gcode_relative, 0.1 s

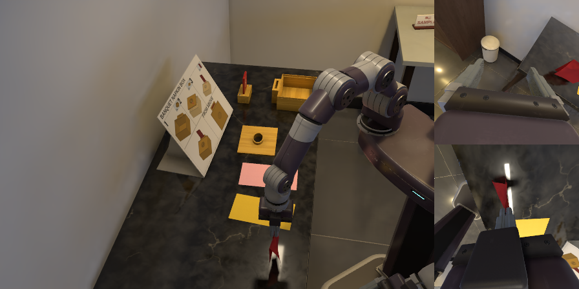R 501 -114 116, 2 0 -100, 79 -62 1, 2. L 484 243 173, 80 -25 -55, -26 -96 6, 94. Base. Camera 1010 554 1226, -33 -66 -67, -87 49 -5

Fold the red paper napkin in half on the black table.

T1 G91 G1 X11.0 Y-8.2 Z-4.9 A0.0 B0.0 C0.0 S0.0
